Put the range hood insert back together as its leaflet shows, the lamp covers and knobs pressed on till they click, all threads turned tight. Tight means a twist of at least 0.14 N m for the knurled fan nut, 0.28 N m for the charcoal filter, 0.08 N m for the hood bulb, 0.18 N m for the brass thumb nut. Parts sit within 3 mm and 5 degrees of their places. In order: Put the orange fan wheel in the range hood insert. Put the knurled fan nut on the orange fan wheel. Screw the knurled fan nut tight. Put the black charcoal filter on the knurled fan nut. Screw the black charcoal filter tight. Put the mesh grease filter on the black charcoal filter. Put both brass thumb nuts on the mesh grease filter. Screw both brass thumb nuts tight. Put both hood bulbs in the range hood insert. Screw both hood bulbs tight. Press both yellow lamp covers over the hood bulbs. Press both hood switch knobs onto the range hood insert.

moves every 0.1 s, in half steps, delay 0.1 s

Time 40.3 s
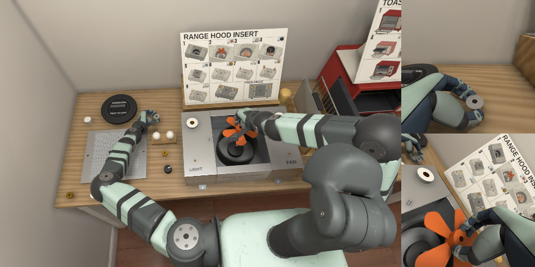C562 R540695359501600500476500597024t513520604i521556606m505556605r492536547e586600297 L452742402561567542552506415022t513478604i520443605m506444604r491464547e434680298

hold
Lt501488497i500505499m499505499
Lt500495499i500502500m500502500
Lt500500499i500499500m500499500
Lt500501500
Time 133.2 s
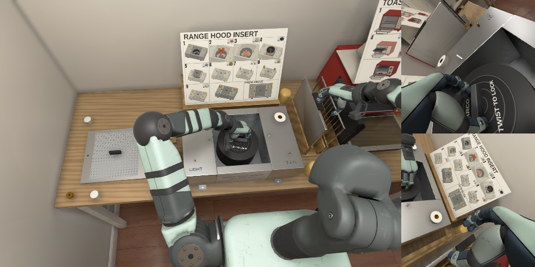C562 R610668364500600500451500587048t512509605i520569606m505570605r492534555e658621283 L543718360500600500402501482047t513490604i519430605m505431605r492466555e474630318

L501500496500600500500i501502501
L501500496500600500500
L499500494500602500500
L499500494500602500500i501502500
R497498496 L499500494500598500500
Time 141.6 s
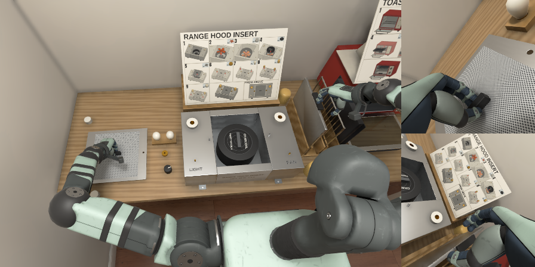C562 R609668362500600500451500587048t512509605i520569606m505570605r492534555e659622282 L411738356500600500506500400007t513473604i520453605m506453606r492466551e426648276

R510510432 L508404499
R513522427 L514378498e515440469
R510534448e531560501 L524366500500498500500r500499498e522434470
R506536475e518544509 L539370504e529432477
R501524494500500498500e507522509 L567394512e533436489
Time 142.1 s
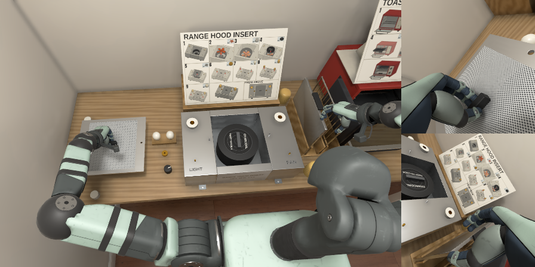C562 R611674349500600500451499587048t512509605i520569606m505570605r492534555e669638281 L416709356500600500507500400007t513473604i520453605m505453605r492465548e431632268

R500510498 L596424517e541434506
L617456524t502485495r500499499e544442525
L628478531
L633490536
L631492538
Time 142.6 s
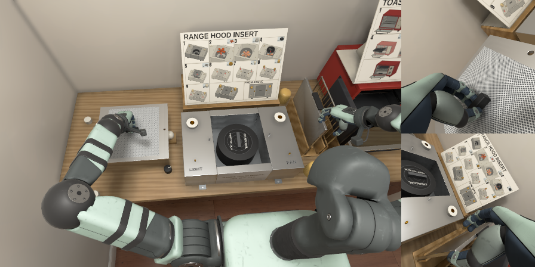C562 R611675349500600500451500587048t512509605i520569606m505570605r492534555e669639281 L446698363499600500507500400007t513473604i520453605m505453605r492464547e442619275

L633492532
L634492526
L636490515502502498500
L636490505
L635490493
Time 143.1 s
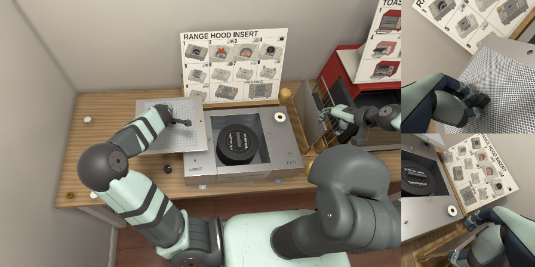C562 R611676349500600500451500587048t512509605i520569606m505570605r492534555e669639281 L481696369500600500506500400007t513473604i520453605m505453605r492464547e460610289

L633492483
L634490475
L631490471e589480523
L631490471e592486518
L629494472
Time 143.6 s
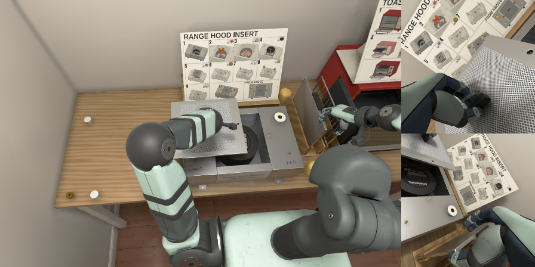C562 R611676349500600500451500587048t512509605i520569606m505570605r492534555e669639281 L517695363499600500506500400007t513473604i520453605m505453605r492464547e483604295

L624500479
L615508486
L584526493
L550538496
L518528497
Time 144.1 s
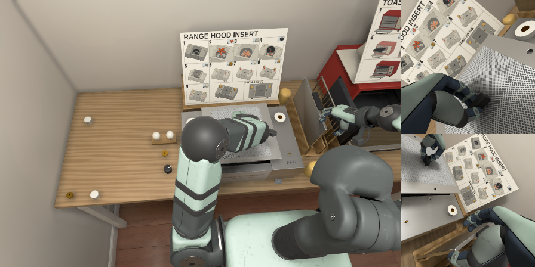C562 R611676349500600500451500587048t512509605i520569606m505570605r492534555e669639281 L543700359499600500506500400007t513473604i520453605m505453605r492464547e505606300

hold
hold
hold
hold
hold
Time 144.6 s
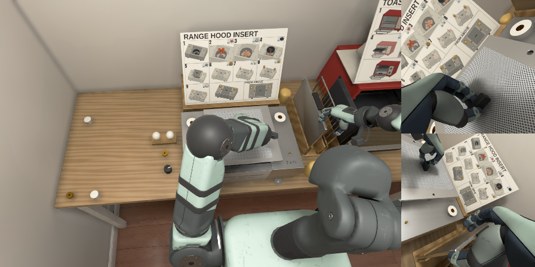C562 R611676349500600500451500587048t512509605i520569606m505570605r492534555e669639281 L543701359500600500506500400007t513473604i520453605m505453605r492464547e506607300

hold
L494498499
hold
hold
hold
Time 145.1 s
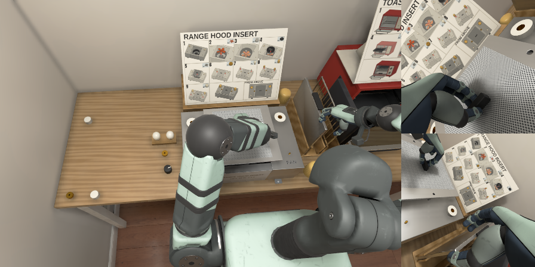C562 R611676349500600500451500587048t512509605i520569606m505570605r492534555e669639281 L542701359500600500506500400007t513473604i520453605m505453605r492464547e506607300

hold
L501510494
L503520491502500502500
L503522493
L499518496
L498510498
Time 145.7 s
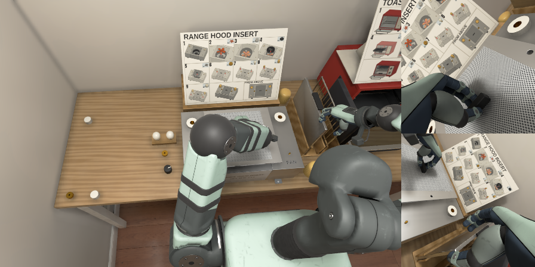C562 R611676349500600500451500587048t512509605i520569606m505570605r492534555e669639281 L543705359499600501506501400007t513473604i520453605m505453605r492464547e508608302

hold
hold
hold
L496502501
L496502501500498500500
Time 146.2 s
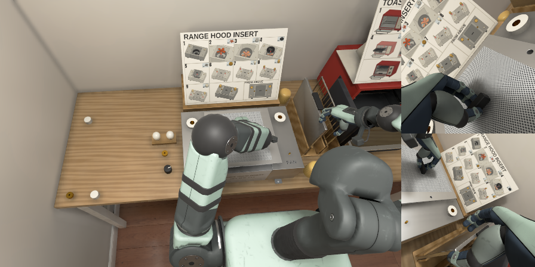C562 R611676349500600500451500587048t512509605i520569606m505570605r492534555e669639281 L543705359499600501506501400007t513473604i520453605m505454605r492464547e508609302

hold
L495500497500500500500
L497496494500502500500t501484494m500506497
R499498496500500500500 L497496492500504500500
L499496494
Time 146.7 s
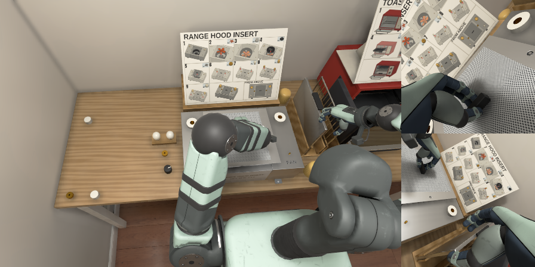C562 R611676349500600500451500587048t512509605i520569606m505570605r492534555e669639281 L543706359499600501506501400007t513473604i520453605m506453605r492464547e508609302

L499498496
L501498496500498500500
L501498496500496500500
R497498496 L502496498
L502496500
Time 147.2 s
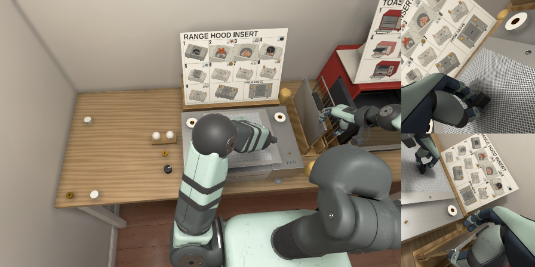C562 R611676349500600500451500587048t512509605i520569606m505570605r492534555e669639281 L543706358499600501507501400007t513472604i520453606m506453605r492464547e509609302

L502498500502502498500
L500500500502504498500
L500498502500504500500
L500498500
L498498498500498500500
